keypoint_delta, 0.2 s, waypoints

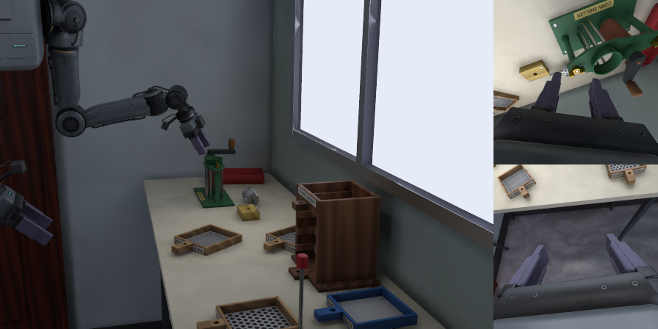R -450 418 1127, 70 67 25, 34 0 -94, 94. L -154 385 1884, 41 88 22, 17 -31 93, 46. Base. Camera 1408, 0 23 97, 100 0 0

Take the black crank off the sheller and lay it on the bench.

R500500500 L501498507488504503507496498 B500500500
